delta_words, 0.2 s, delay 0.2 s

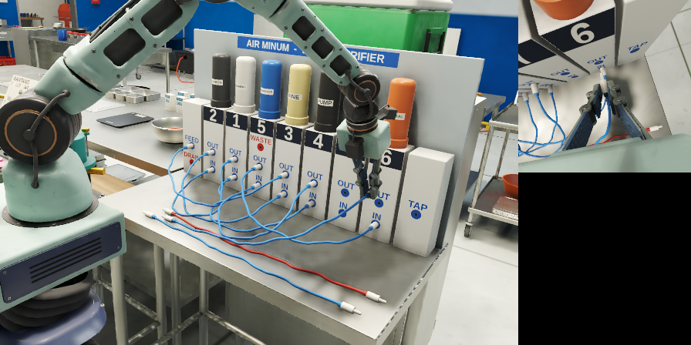R 275 394 952, 28 91 32, 76 -1 -65, 13. Base. Camera 563, 2 36 93, 100 -5 0

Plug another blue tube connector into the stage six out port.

R right 15 down 33 away 18 ccw 3 close 13 B500500500
